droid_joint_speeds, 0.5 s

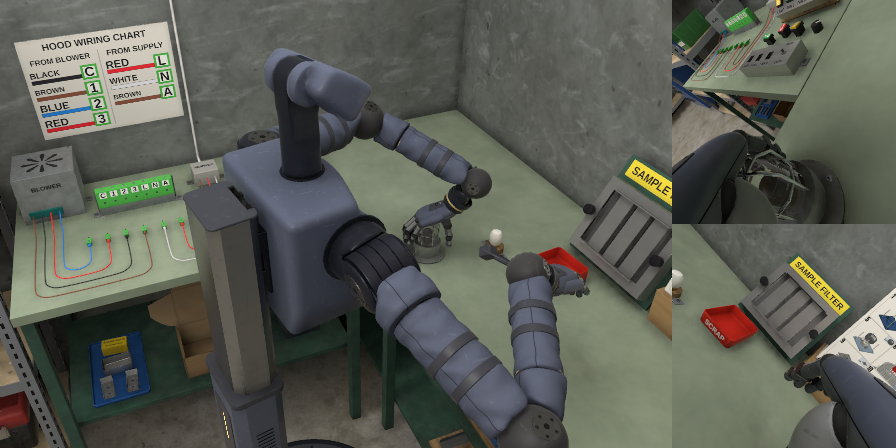R joints 14 71 -19 138 42 -64 45, 454 -264 1023, 19 4 -98, 96 20 19, 96, tips 15 -12 123, 21 106 124, 4 106 125, -13 107 122, -28 104 102. L joints 85 20 -110 78 99 -104 -167, 488 169 903, 0 0 -100, 71 -70 0, 86, tips 15 4 124, 21 -97 125, 4 -97 125, -12 -98 122, -27 -94 107. Torso joints 747. Base. Camera -384 -891 1911, 40 71 -57, 86 -51 -3

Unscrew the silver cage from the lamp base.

[0.00, 0.00, 0.00, 0.00, 0.00, 0.00, 0.00, 0.00, 0.000, 0.000, 0.000, 0.000, 0.000, 0.000, 0.000, 0.000, 0.000, 0.000, 0.000, 0.000, 0.000, 0.000, 0.000, 0.00, 0.02, 0.00, 0.02, 0.01, 0.00, 0.02, 0.34, 0.000, -0.024, 0.000, 0.000, 0.026, 0.000, 0.000, 0.018, 0.000, 0.000, 0.019, 0.000, 0.002, 0.031, 0.007, 0.000, 0.000, 0.000, 0.000]
